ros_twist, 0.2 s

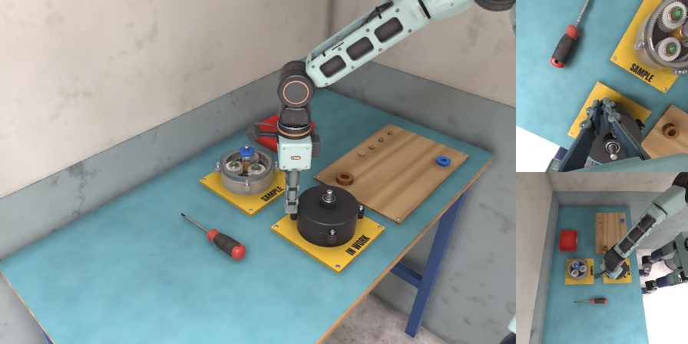R 553 144 941, 0 0 -100, 71 -70 0, 7. Base. Camera 83 720 1583, 56 -57 -60, -72 -70 -1

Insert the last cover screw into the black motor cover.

twist: {linear: {x: 0.000, y: 0.000, z: 0.000}, angular: {x: 0.01, y: 0.02, z: 0.00}}
gripper: {position: 0.021}
cmd_vel: {linear: {x: 0.000, y: 0.000}, angular: {z: 0.00}}
